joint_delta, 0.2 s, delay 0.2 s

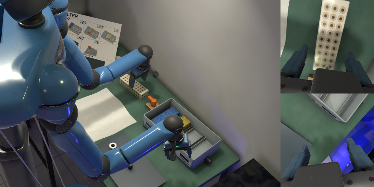R joints -15 13 102 0 -101 -63, 538 -94 161, 24 7 -97, 95 -22 22, 79. L joints 26 17 82 -10 -99 94, 472 454 77, -9 15 -98, 85 53 0, 79. Torso joints 760. Base. Camera 124 -987 1461, 18 69 -70, 98 -19 5

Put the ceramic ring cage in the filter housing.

L505499432503572508488 B500500500
